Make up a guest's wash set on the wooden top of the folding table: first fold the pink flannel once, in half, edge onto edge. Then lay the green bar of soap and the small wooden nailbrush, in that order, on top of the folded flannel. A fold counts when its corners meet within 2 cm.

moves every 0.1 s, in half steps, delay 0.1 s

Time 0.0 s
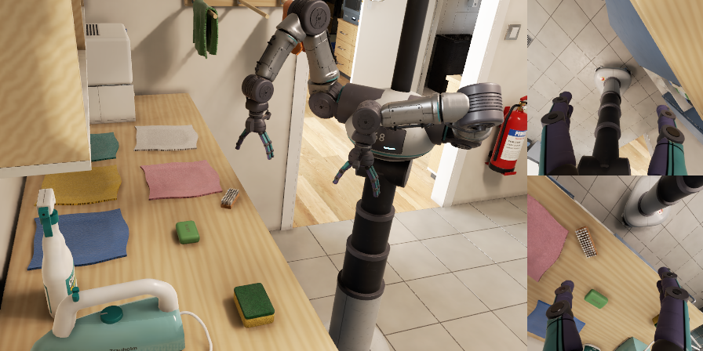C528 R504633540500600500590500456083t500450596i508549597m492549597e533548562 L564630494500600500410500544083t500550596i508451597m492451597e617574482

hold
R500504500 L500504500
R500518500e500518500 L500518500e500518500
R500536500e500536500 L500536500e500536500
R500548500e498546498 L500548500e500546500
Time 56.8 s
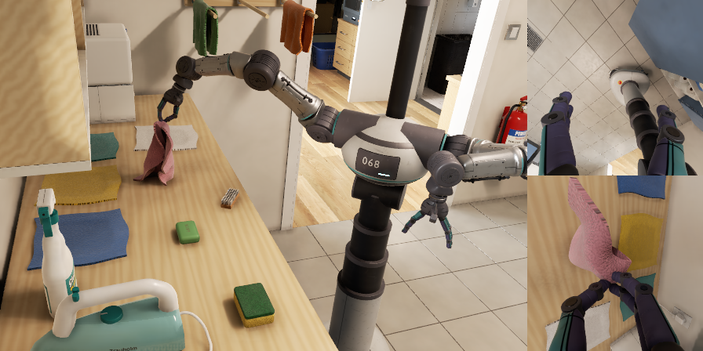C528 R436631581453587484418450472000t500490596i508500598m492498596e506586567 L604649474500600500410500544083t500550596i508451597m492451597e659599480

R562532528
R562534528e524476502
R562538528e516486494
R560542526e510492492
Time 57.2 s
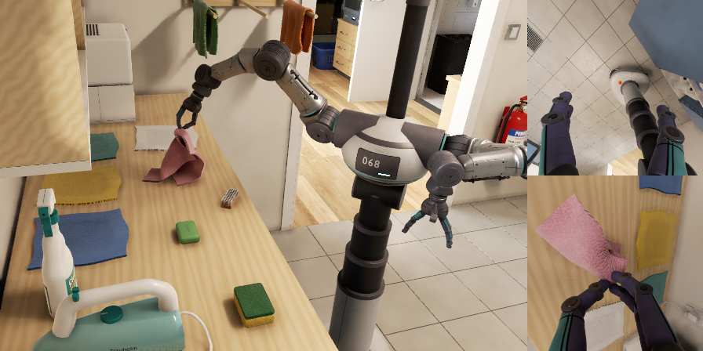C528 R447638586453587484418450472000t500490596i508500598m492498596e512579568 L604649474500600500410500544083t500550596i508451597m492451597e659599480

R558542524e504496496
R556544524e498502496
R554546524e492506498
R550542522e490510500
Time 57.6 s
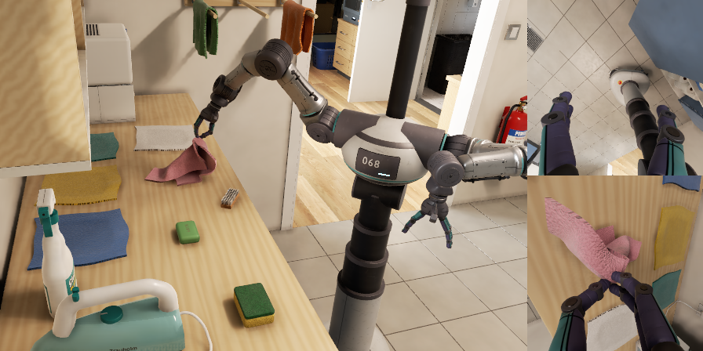C528 R461648592453587484418450473000t500490596i508500598m492498596e513578567 L604649474500600500410500544083t500550596i508451597m492451597e659599480

R542534518e490510500
R524520510e492508500
R508508504
hold
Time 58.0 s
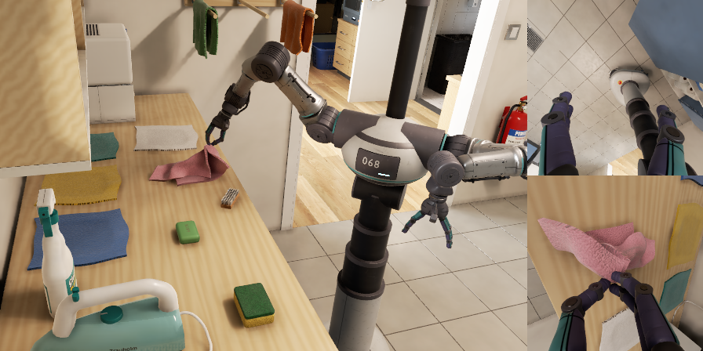C528 R468654595453587484418451472000t500490596i508500598m492498596e511580567 L604649474500600500410500544083t500550596i508451597m492451597e659599480

hold
hold
R500498500
hold
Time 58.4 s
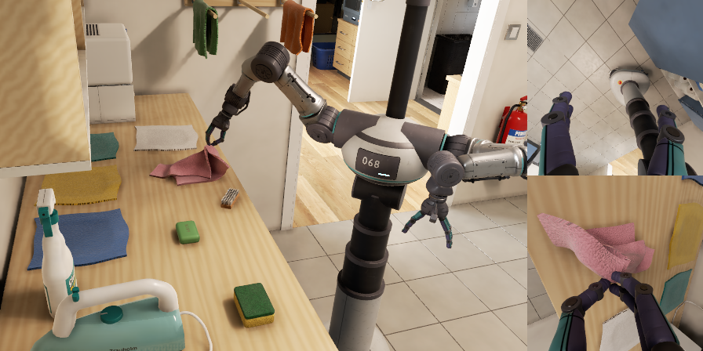C528 R468654595453587484418451472000t500490596i508500598m492498596e511580567 L604649474500600500410500544083t500550596i508451597m492451597e659599480

hold
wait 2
R514498506498500504500e500500498
R526494512498500508500e500500496
R532492516498500510500e498502494
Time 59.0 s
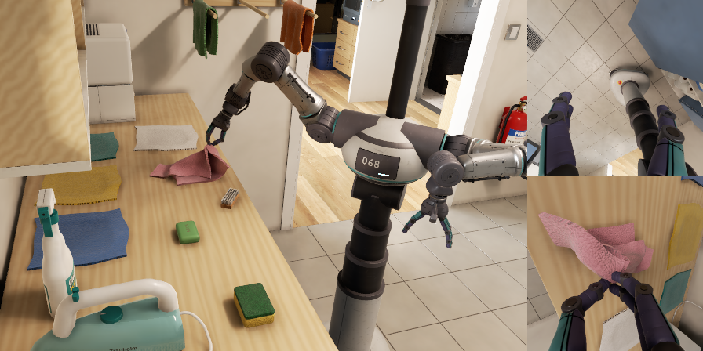C528 R469654596452586484418450473000t500490596i508500598m492498596e511580567 L604649474500600500410500544083t500550596i508451597m492451597e659599480

R532492516496500510500e496504498
R532494516496500508500e498502506
R532494516498500508500e498502506
R532492516498500510500e494506504
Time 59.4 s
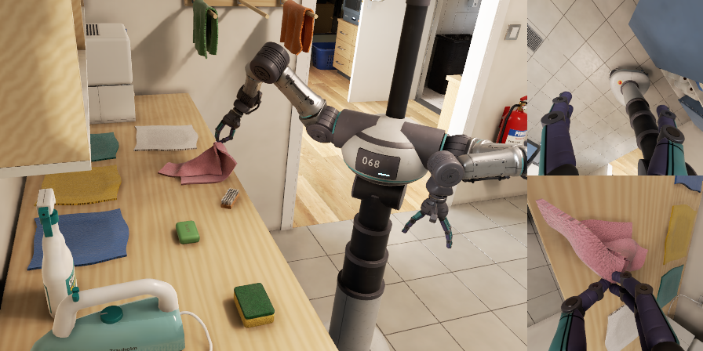C528 R476653599447583482422444474000t500490596i508500598m492498596e511580567 L604649474500600500410500544083t500550596i508451597m492451597e659599480

R528492514498500508500e496504508
R516496510498500504500e500500510
Re500500506
R502500500
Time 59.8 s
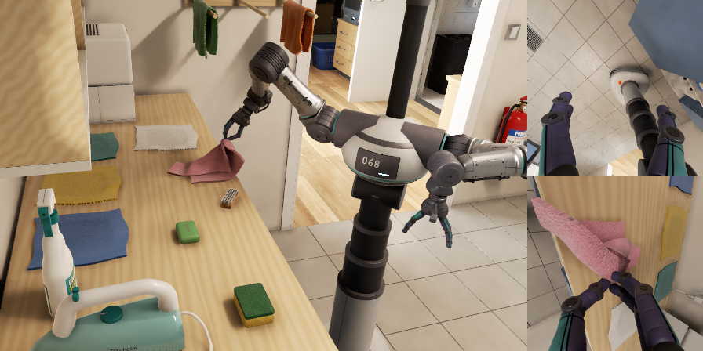C528 R481651602442579481425439475000t500490596i508500598m492498596e510581568 L604649474500600500410500544083t500550596i508451597m492451597e659599480

hold
hold
hold
hold
R480476492500500498500
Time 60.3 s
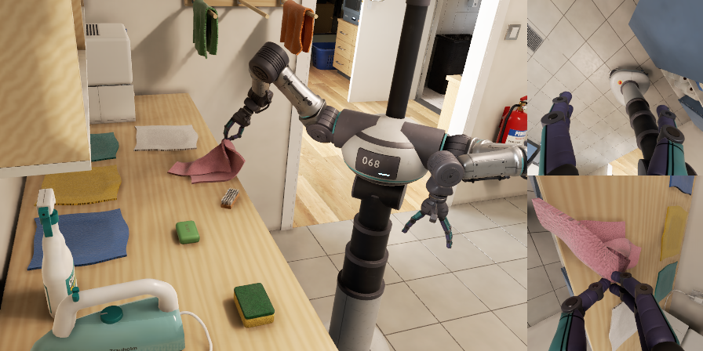C528 R482651602442579481425439475000t500490596i508500598m492498596e510581568 L604649474500600500410500544083t500550596i508451597m492451597e659599480

R462454482502500494500
R452444476504500492500
R446444474502500492500
R442444472502500492500
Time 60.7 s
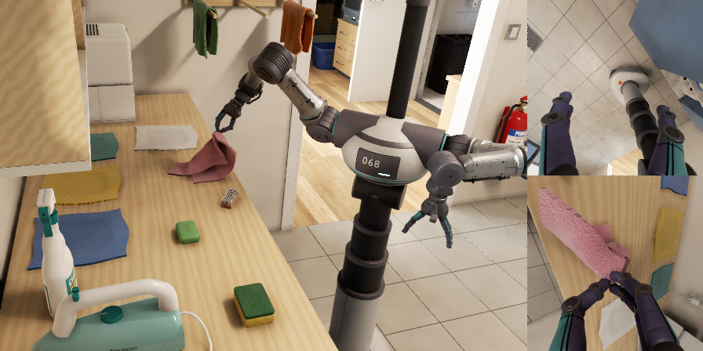C528 R474642598446582482422443473000t500490596i508499597m492498597e513579562 L604649474500600500410500544083t500550596i508451597m492451597e659599480

R442448470502500492500t500502500i500508500m500509500e500512466
R440452466502500492500e494516470
R442454462502498492500e492516478
R446458460502490494500
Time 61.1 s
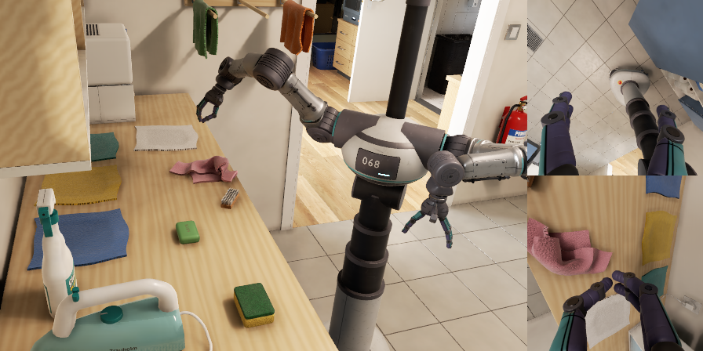C528 R461632591451585483419448472001t500492596i508504597m492504596e513581555 L604649474500600500410500544083t500550596i508451597m492451597e659599480

R452464456502480496500
R460470452500472498500
R466474448500464500500
R474480442500460502500
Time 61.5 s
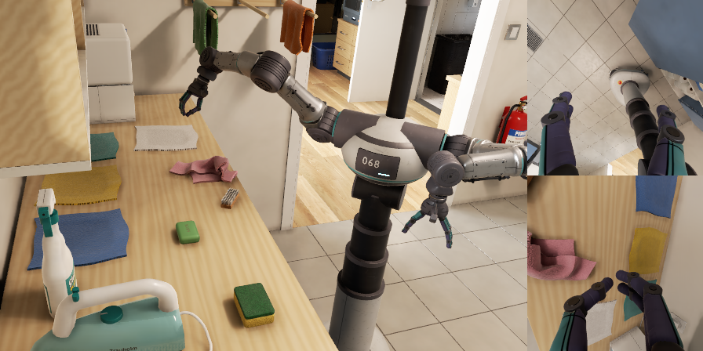C528 R451624581457587477423451459003t500492596i508506597m492507597e512583554 L604649474500600500410500544083t500550596i508451597m492451597e659599480

R484486438500460502500e496506498
R494490438500460500500e498506492
R504494440500460500500e502502490
R510498438498460500500
